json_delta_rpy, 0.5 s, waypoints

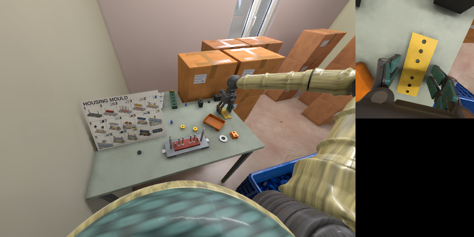R 702 -511 20, 0 0 -100, 1 -100 0, 74. Base. Head -13 46. Camera 129 -19 623, 68 -16 -72, -23 -97 0

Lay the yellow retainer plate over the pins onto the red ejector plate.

{"arm": {"position": {"x": 0.6, "y": -0.3, "z": -0.1}, "grip": 0.39}}
